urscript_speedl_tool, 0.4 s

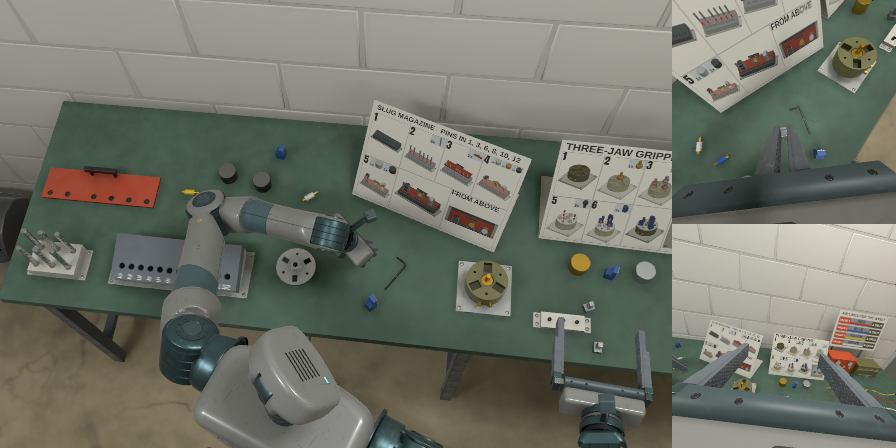R 408 1312 374, 20 31 93, 98 -3 -20, 128. L -3 1690 710, 33 91 26, 61 0 -79, 11. Base. Camera 1846, -5 91 42, 100 5 0

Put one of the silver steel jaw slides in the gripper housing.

speedl(in_tool([0.000, 0.000, 0.000, 0.00, 0.00, 0.00]), a=5) # right
rq_move(0) # right
speedl(in_tool([0.136, 0.190, 0.056, -0.09, 0.01, 0.22]), a=5) # left
rq_move(255) # left
set_base([0.000, 0.000, 0.000])
